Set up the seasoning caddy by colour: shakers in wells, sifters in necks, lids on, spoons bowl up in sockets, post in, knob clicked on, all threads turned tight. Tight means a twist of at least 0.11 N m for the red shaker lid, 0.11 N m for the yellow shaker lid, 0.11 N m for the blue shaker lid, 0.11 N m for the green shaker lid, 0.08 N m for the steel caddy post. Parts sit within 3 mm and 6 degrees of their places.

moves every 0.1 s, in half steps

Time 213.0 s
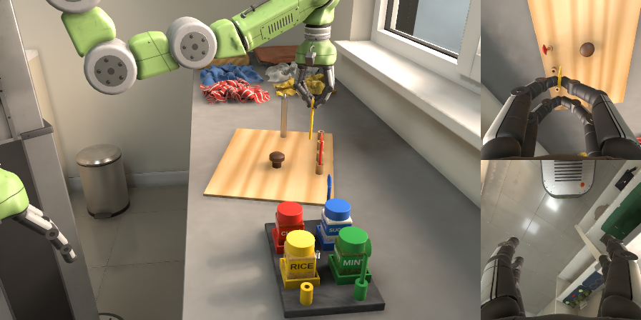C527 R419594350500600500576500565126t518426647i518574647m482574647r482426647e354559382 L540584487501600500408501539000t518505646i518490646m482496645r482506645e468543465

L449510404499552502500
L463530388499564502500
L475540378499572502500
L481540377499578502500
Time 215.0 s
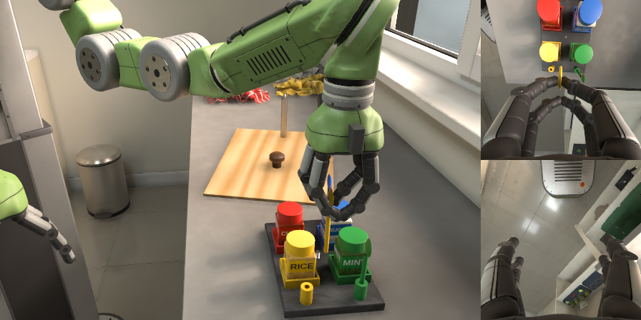C527 R419594350500600500576500565126t518426647i518574647m482574647r482426647e354559382 L529581364500600500600500510000t518505646i518490646m482496645r482506645e471543410

L475544484
L489530497
L496516501500500500500
hold
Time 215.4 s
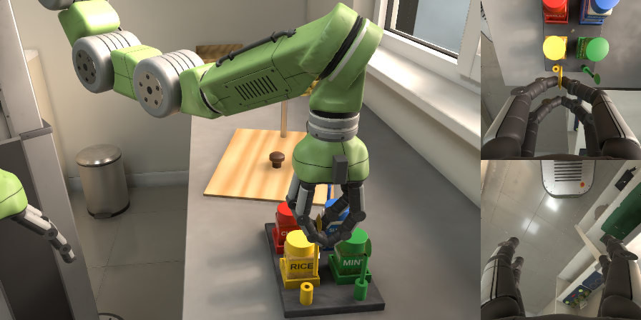C527 R419594350500600500576500565126t518426647i518574647m482574647r482426647e354559382 L525589362500600500600500508000t518505646i518490646m482496645r482506645e469548410

hold
hold
hold
L494498500
L491500496
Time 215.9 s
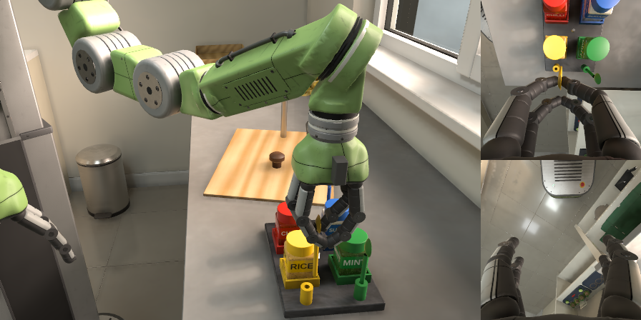C527 R419594350500600500576500565126t518426647i518574647m482574647r482426647e354559382 L525589362500600500600500508000t518505646i518490646m482496645r482506645e469548410

L491500496
Re502502499 L491500496e496492499
L491500496
L489500497
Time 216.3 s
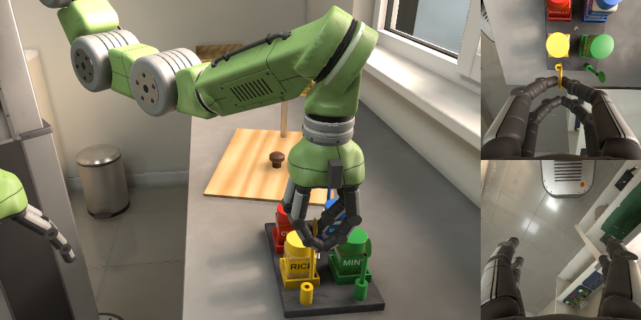C527 R419594350500600500576500565126t518426647i518574647m482574647r482426647e354559382 L523589361500600500600500508000t518505646i518490646m482496645r482506645e468547410

L489500497
L491498496
L491500496
L491502496
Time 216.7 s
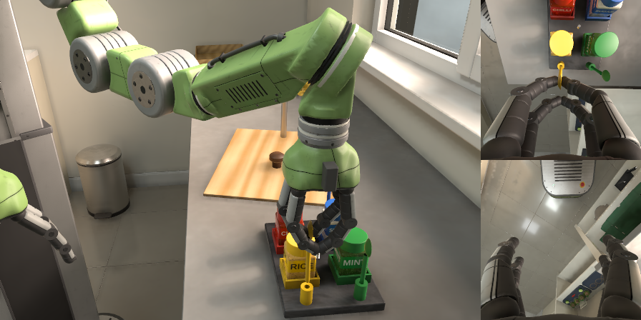C527 R419594350500600500576500565126t518426647i518574647m482574647r482426647e354559382 L522589360500600500600500508000t518505646i518490646m482496645r482506645e467548409

hold
L496502501
L497506503
L497508503
